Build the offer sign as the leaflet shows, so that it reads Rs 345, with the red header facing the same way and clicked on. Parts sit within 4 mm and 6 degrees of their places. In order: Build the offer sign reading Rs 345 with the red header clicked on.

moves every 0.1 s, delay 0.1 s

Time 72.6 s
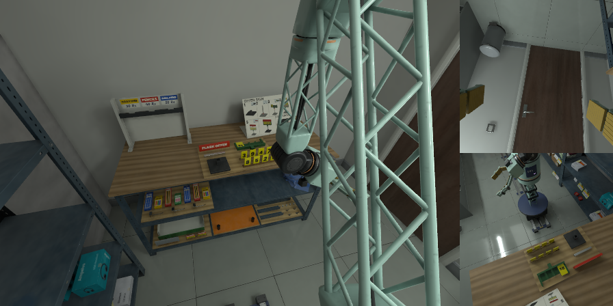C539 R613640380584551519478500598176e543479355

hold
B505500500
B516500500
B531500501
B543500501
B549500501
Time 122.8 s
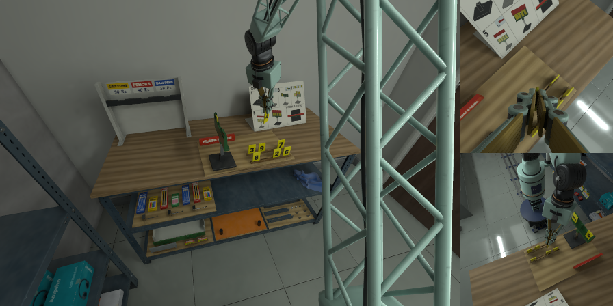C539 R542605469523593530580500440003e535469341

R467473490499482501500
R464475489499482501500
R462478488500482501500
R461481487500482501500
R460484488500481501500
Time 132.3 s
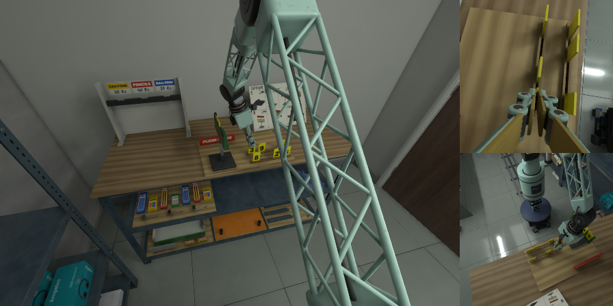C539 R528659465533594509526500403003e519499373

hold
R499486500500499500500
R498473499500498500500
R495464496500492500500
R492464496500486500500
R489465494500483500500
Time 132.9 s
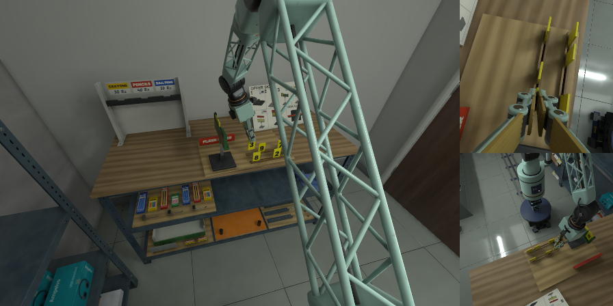C539 R527647464532594512535500406003e520492367

R488469493499482500500
R488472493499482500500
R487472493499482500500
R487473492500482501500
R486473492500482501500
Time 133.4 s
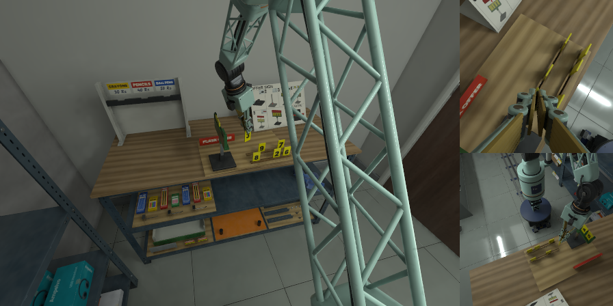C539 R520630460526594523565500424003e521479352

R485472491499482500500
R485473491499482500500
R485474491499482501500
R485474491499482501500
R484474491499482501500
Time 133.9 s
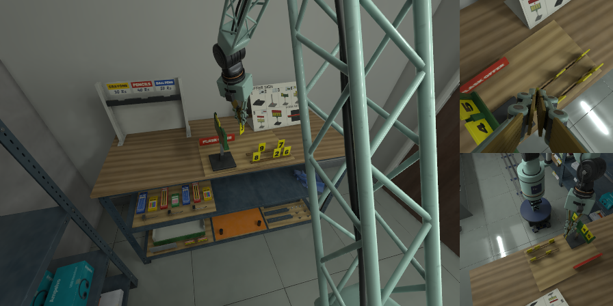C539 R511615455517594531588500452003e523469338

R484475491499482501500
R484475491499482501500
R483475491500481501500
R482475490500481501500
R482475490499482501500
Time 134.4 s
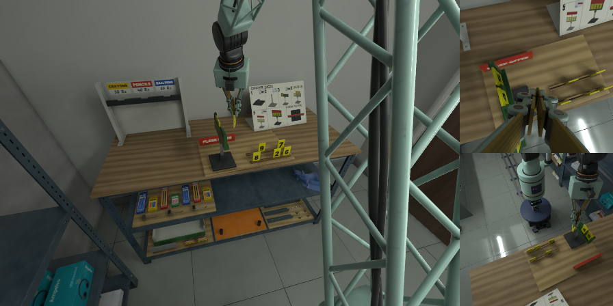C539 R502600450505594535599500486003e525461325

R481477489499482501500
R481479489499482501500
R481482489499484501500
R481488490499486501500
R484499491499490501500
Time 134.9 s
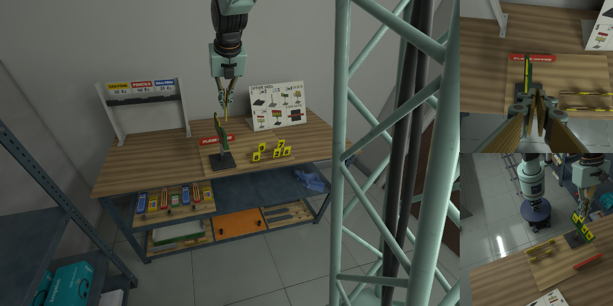C539 R492589444494594534598500518003e527456315

R489510494500494501500
R494517497500497501500
R498518499
R500511500
R501503500
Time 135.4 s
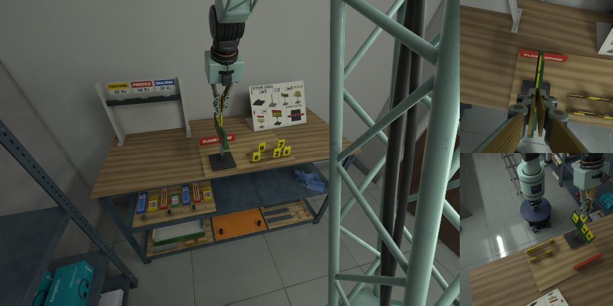C539 R487595442490594534596500527003e526457315

hold
hold
R500505500
R500509499
R500512499
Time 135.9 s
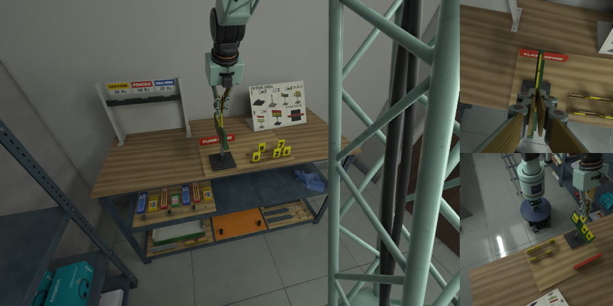C539 R488597441490594533596500526003e526457316

R500511498
R500509499
R500507500
R500506500
R500506500
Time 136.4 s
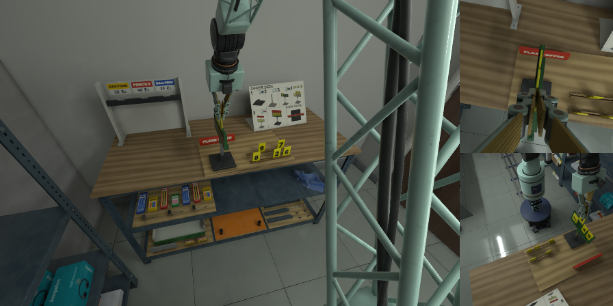C539 R488602441490594533596500526003e526458318

hold
hold
hold
R500509500
R500518500
